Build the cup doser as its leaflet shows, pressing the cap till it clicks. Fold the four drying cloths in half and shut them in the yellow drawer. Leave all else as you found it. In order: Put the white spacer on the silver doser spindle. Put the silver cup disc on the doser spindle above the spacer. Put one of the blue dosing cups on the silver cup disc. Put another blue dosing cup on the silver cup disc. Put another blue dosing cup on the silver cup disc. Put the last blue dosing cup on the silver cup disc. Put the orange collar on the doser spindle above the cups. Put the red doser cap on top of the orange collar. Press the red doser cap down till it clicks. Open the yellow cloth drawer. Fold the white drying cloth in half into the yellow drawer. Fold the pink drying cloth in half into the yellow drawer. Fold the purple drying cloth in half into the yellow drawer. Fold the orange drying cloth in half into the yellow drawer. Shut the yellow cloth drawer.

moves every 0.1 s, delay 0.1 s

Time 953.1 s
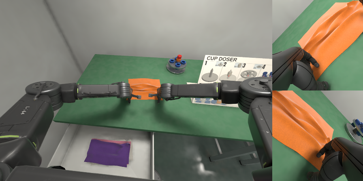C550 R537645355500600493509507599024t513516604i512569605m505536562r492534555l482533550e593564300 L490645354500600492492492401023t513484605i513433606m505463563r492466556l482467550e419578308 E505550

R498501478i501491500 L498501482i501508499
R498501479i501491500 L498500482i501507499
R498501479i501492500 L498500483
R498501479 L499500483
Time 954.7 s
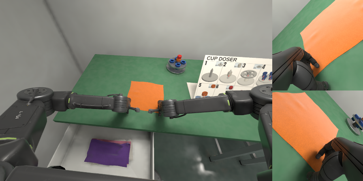C550 R535646332500600492509508599021t513516605i513563605m505536562r492534555l482533550e599566295 L488645336500600492491492401022t513484605i513435605m505463563r492466556l482467550e413581304 E505550

L500501497i500506499
Ri500497500 Li500506499
L500501498i500506499
hold
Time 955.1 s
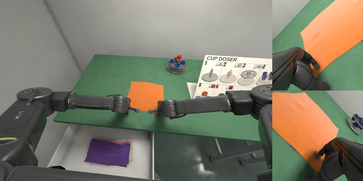C550 R535646332500600492509508599021t513516605i513564605m505536562r492534555l482533550e599566295 L488646335500600492492492401021t513484605i513437605m505463563r492466556l482467550e413581304 E505550

Ri500496500
R500500499 L500499499
R500496500 L501495500
R501492501 L501490502500500501500i500503500e504489507
R502488504500500501500 L502488506500501501500i500499500e504485509
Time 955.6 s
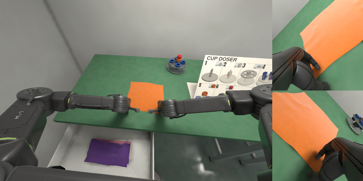C550 R535645332500600491509509599020t513516605i513561605m505536562r492534555l482533550e599566295 L488645335500600491492491401019t513484605i513441605m505463563r492466556l482467550e413581304 E505550

R503487508i500501500 L503488511i500496501e505483510
R503490514501501501500i500502500 L504492517501502500500e506487508
R503494519502502500500i500502500 L504494523502502500500
R504497524503503500500 L505497528503502500500i500499500
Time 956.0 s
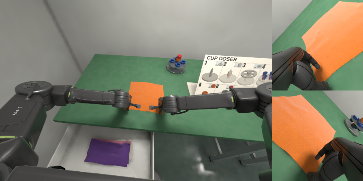C550 R536641335499600492509508599020t513516605i513562605m505536562r492534555l482533550e600563295 L489641340499600492490491401021t513484605i513438606m505463563r492466556l482467550e414576307 E505550

R504498528504503499500i500501500 L506498532504502500500
R505499531504503499500 L507499534504503499500
R505499532504503499500 L507499536504503499500
R505499532504503500500 L507499536504503499500
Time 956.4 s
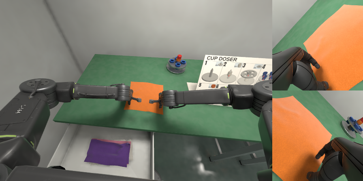C550 R537641345499600495513505599021t513516605i513563605m505536562r492534555l482533550e598563296 L491641350499600495487495401021t513484605i513437606m505463563r492466556l482467550e417575309 E505550

R505499532504503500500 L506499535
R505501529 L506501531503502500500
R505503525 L505503527
R504504519 L505505521
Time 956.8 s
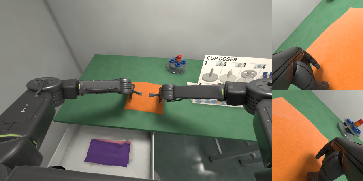C550 R539641355499600498515502599021t513516605i513563605m505536562r492534555l482533550e595564298 L493641362499600498485498401021t513484605i513437606m505463563r492466556l482467550e422575310 E505550

R503505513 L503505516
R502503507 L502503509
hold
R500500500
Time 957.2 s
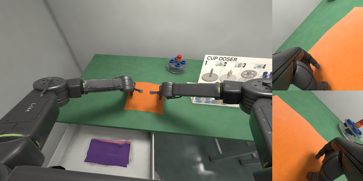C550 R540643360499600499516501599021t513516605i513563605m505536562r492534555l482533550e593564299 L494643367499600498484498401021t513484605i513437606m505463563r492466556l482467550e425576311 E505550

hold
hold
R500505499 L500505499501500499500
R500509499501500499500 L500509499
L499508499
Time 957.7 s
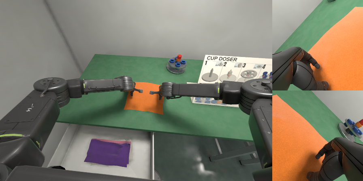C550 R540644360500600499516501599021t513516605i513563605m505536562r492534555l482533550e593565299 L494644367499600499484499401021t513484605i513437606m505463563r492466556l482467550e425576311 E505550

R499504499
L500501498500500499500
hold
hold
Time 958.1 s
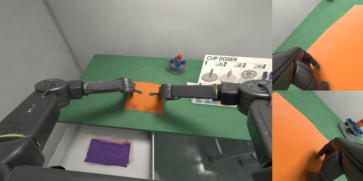C550 R540646360500600500516500599021t513516605i513563605m505536562r492534555l482533550e593566299 L494646367500600499484499401021t513484605i513437606m505463563r492466556l482467550e425578311 E505550

hold
R500500499 L499500499
R500501499 L499501499
R500502499
R500503499 L500502499
R500504499
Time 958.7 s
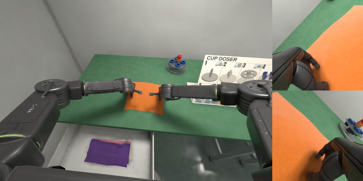C550 R540646360500600500516500599021t513516605i513563605m505536562r492534555l482533550e592566299 L494646367501600500484500401021t513484605i513437606m505463563r492466556l482467550e425578311 E505550

R500503499
hold
L500503500
Rt500499500
hold
R500502499 L500502499i499500500
Li499500499
hold
L499502499
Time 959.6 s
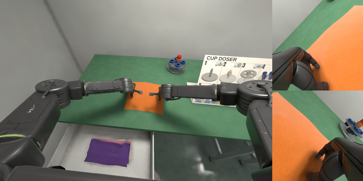C550 R540646361500600500516500599021t513516604i513563605m505536562r492534555l482533550e592567300 L494646368501600500484500401021t512485605i513437605m505463563r492466556l482467550e426578311 E505550

hold
Ri500499500 Li501500501
Rt500502500i500497500 Lt500497500i500501501
Rt500504500i500496500 Lt500495500i500504501
R500503499 Li500505500
Rt500505500i500495500 Lt500494500i500506500
Lt500495500i500507500
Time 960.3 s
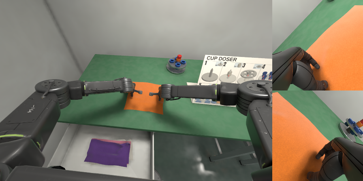C550 R540646361500600500515500599021t512516605i512563605m505536562r492534555l482533550e592567300 L494646368501600500484500401017t512481605i512438606m505463563r492466556l482467550e426578311 E505550

Rt500506500i500494500 Lt500495500
R501502499 Lt500495500i501503499
Rt501504499i501496499 Lt500495500
Rt501509498i502490498m500500499r500500499 Lt500495500
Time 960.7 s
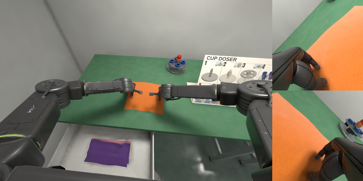C550 R540646361500600500515500599019t512517605i512562606m505536562r492534555l482533550e592567300 L494646368501600500484500401011t513476605i512440606m505463563r492466556l482467550e426578311 E505550

R500503498t501513497i502486497m500500497r500500497l500500498 Lt500494500i500502500
Lt500494499
R500502500m500500497l501500498 Lt500493499
Rt501507499i500497500m500500497r500500498l501501498 Lt500495498i500503499
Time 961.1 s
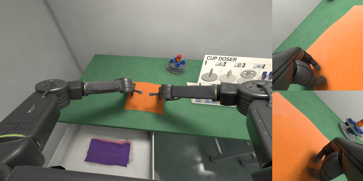C550 R540646360500600500515500599007t513524604i514551604m505536560r492534554l482533549e592567300 L494646368501600499484500401008t513473605i513441606m505463563r492466556l482467550e426578312 E505550

Rt501506499i500498500r500500498 Lt501490497i501508498m500500498r500500499l500500499
R500500500t500494501i499503502m500500504r500500503l500500503 L500500500t501486495i501512497m500500497r500500497l501500498
Rt500493501i499502502 Li501509498
Lm500500497r500500498l501500498
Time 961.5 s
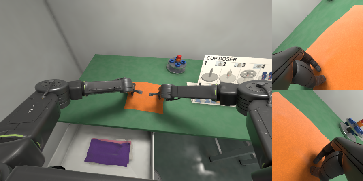C550 R540646360500600500515500599001t513528603i514548604m505536558r492534552l483533547e592567300 L494646368501600499484499401000t513466603i513449604m506463561r492466554l482467549e426578312 E505550

Ri500500501 Lr500500498l500500498
Ri500499501 Lt500498500m500500497r500500498l500500498
Lt500498500r500500498l500500498
Ri500497501 Lt499508503i499494502m499500500r499500500l500500499
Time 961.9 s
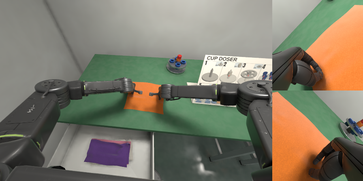C550 R540646360500600500516500599005t513523604i514546605m505536562r492534555l482533550e592567299 L494646367501600499484499401000t513461602i514451603m506463558r492466552l483467547e425578311 E505550

Ri501496500 Lt499503502i499498502m500500506r500500505l500500504
Ri501495499 Lt500501502i500500502r500500505
Ri501494498 Li500504501m500500504
Rt500504500i500496499 Lt500496500i501506500
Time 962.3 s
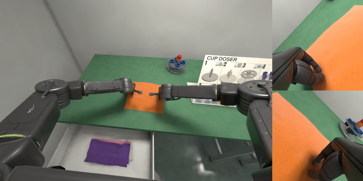C550 R540646360500600500516500599006t513522604i514544606m505536562r492534555l482533550e592567299 L494646367501600499484500401000t513465604i513449606m506464561r492466555l482467549e425578311 E505550

R500497498t501511498i502490496m500500499r500500499l500500499 L500496498t500495500i501507499
R500492498t501519495i503484493m500500497r500500497l500500498 L499492498i501508499
R500491496t502521493i504482490 L499490497i501507499
R500492493t502518493m500500497r500500498l501500498 L499492494i501507498
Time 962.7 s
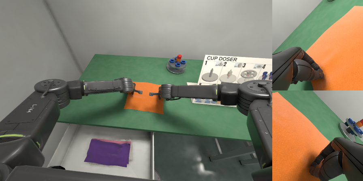C550 R540646360500600500516500599000t513527603i515537603m505536561r492534555l482533549e593566299 L494645367501600499484500401000t513463605i513453606m505464563r492466556l482467550e425578311 E505550

R500496493t503520492i504482489m500500497r500500498l501500498 Lt500495499i501505499
Rr500500498 Lt501486495i502511496m500500499r500500499l500500499
R500499498t505520493m500500497r500500498l500500498 Lt500496499i500501500m500500498r500500498
Ri503487492r500500498l500500498 Lt500499499i500501500m500500499r500500499
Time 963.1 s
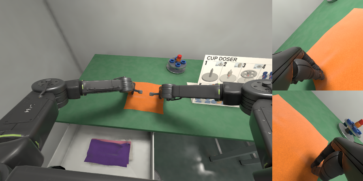C550 R540643358500600500515500599000t510530603i516534602m505536557r492534552l483533547e594565299 L494643366501600499484500401000t512465606i514456606m505463562r492466556l482467550e424577311 E505550

Rt506518493i503489493m500500498r500500498
Rt504509497i501497498m500500498r500500498l500500498 Lm500500501r500500501l500500501
Rt504501500i500504501m500500498r500501498 Lt501496498i501504499
Rt503500500i500503501m500501499r500501499l500501499 Lr499500500l501500500
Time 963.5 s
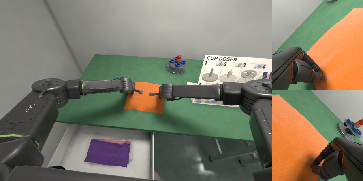C550 R540643358500600500516500599000t509532603i516536603m505537554r492533549l482533544e594565299 L494643366501600499484499401000t512465605i514456606m505463561r492466555l482467549e424577311 E505550

Rm500501502r500502501l500501501 Lt501495498m500500499r500500499l500500499
Rm500500503 Li500505498
Rr500500501 Lm500500498r500500499
Rt501495501i499506502m500500503r500500502l500500501 Lt500503500i499496500m500500499
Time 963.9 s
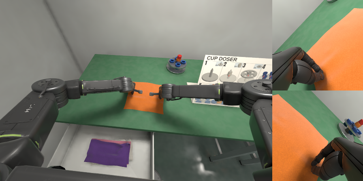C550 R540643358500600500516500599000t511531603i516539604m505537555r492535549l482534544e594565299 L494643366501600499484499401000t512465605i514456606m505463561r492466554l482467549e424577311 E505550

Rt501485502i498520503m500500505r500498503l500499503 Lt500517500i499483501m500500501r500500501l500500501
Rt501480501i497528501m500500505r500499506 Lt500524500i499476500m500500502
Rm500500504 Lt500521500i499480500
Rt501492500l501499503
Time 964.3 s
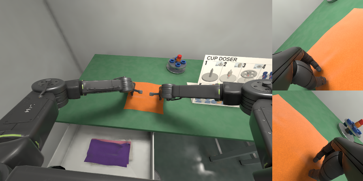C550 R540643358500600500516500599016t512518605i514557607m505537560r492534553l482533547e594565299 L494643366501600499484499401013t512479605i513442606m505463561r492466555l482467550e424577311 E505550

Rl500500501 Lt501504499i500497499
Rl500500502
hold
hold
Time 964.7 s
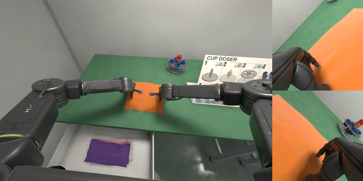C550 R540643358500600500516500599030t512510605i513569606m505537562r492534556l482533549e594565299 L494643366501600499484499401029t513490604i513432605m505463562r492466555l482467550e424577311 E505550

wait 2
R500501500 L499501499500500501500t500496500i500504500
R500502501500500501500 L499502500t500494500i500506500
R500503502 L500504501t500498500i500502500
R500503503 L500505503t500495500i501505500
R500503502 L500505503t499500500i500499500
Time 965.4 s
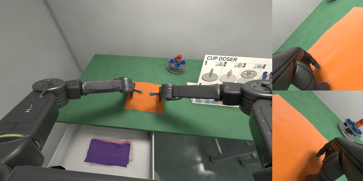C550 R540644359500600500516500599030t512510605i513569606m505537562r492534556l482533550e594566299 L494644366500600499484499401023t513486604i513436605m505463562r492466555l482467550e424577311 E505550

R500503502 L500504502
hold
R500501500
hold
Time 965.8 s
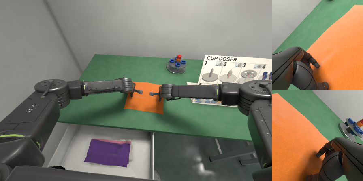C550 R540645360499600499516501599030t512510605i513569606m505537562r492534556l482533550e593566299 L494645367500600499484499401023t512485604i513435605m505463562r492466555l482467550e425578311 E505550

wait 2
R500500499 L500501499
R500502499 L499502499
R500503499 L499503499
R500504499 L500503499
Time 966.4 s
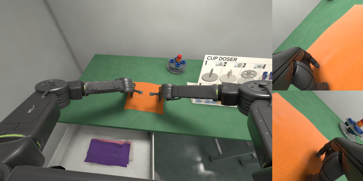C550 R540646360499600500516501599030t512510605i513569606m505537562r492534556l482533550e593567299 L494646367500600499484499401024t512486604i513435605m505463562r492466555l482467550e426578311 E505550

R500504499499500500500 L500504499
R500504499
Li500501501
Ri500499500 Lt501501501
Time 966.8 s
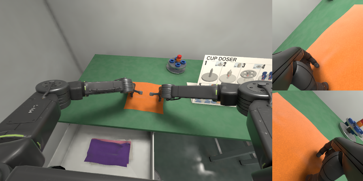C550 R540646361499600500515500599030t512510605i513569605m505537562r492534556l482533550e593567300 L494646368500600500484500401024t512485604i513435605m505463562r492466555l482467550e426579311 E505550

hold
L499503499
R500503499t501500499
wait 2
Rt500505500i500494500 Lt501494500i500507500
Rt500511501i500489500 Lt500489500i500513500
Rt499512501i500488500 Lt500494499i500507499
